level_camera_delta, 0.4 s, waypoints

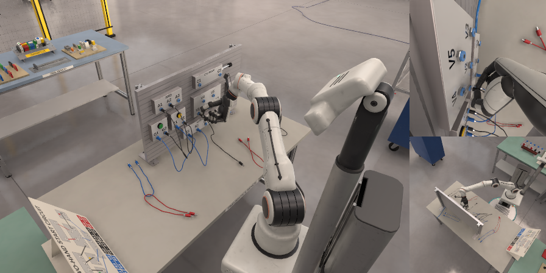R -15 912 1313, -93 30 -21, 27 94 19, 0, tips 24 52 154, 27 78 157, 9 64 89, -14 61 79, -31 60 72. Base. Camera 1093, 0 63 78, 100 -1 0

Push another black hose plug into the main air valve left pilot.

R492499508500500500501t504518490i502483489m500500501r500500500l501500500 B500500500
